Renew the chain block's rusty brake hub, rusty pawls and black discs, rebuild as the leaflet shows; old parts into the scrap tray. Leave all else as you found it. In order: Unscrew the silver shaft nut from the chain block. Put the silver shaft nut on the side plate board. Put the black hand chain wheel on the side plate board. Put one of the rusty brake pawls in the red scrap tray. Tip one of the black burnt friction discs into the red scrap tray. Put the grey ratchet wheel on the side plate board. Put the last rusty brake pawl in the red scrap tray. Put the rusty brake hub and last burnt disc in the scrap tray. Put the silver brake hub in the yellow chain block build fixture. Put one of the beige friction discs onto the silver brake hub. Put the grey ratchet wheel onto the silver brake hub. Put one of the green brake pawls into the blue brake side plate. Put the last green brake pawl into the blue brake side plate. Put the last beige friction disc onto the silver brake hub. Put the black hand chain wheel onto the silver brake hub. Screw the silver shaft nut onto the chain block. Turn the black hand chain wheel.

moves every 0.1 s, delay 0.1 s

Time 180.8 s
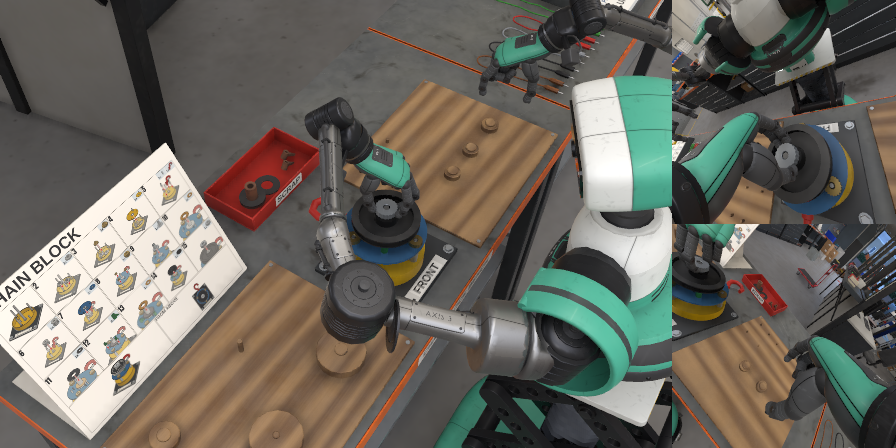C551 R582739526500600500403500525047t515504624i515589626m507543574r490540566l479539559e680729534 L522756467500600501402500518033t515478624i524431625m505430625r490457556l478458551e506717393

Re499500501 L501499499500527501500
hold
hold
L500498499499500501500
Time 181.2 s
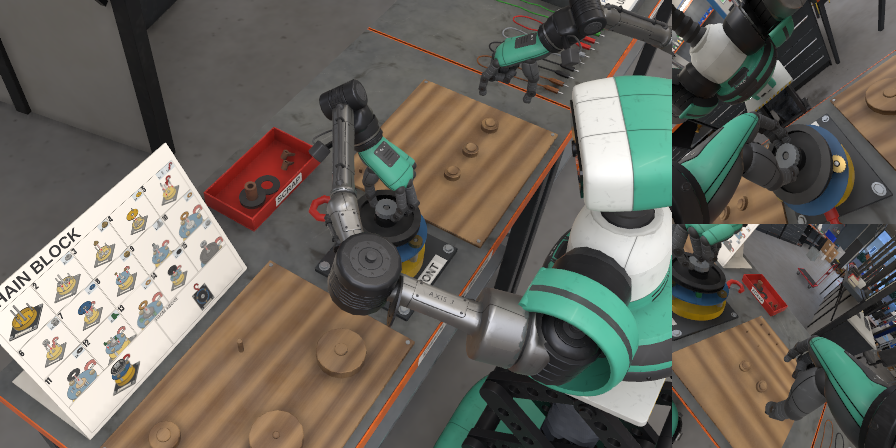C551 R582740526500600500403500525047t515504624i515589626m507543574r490540566l479539559e680729534 L522756467501600501417500556033t516479625i524432625m505431625r490457556l478458551e508717402

hold
hold
L501499499500497501500t500489498i499504499m501504499
L500499500500494501500t500499500i500501500m500501500
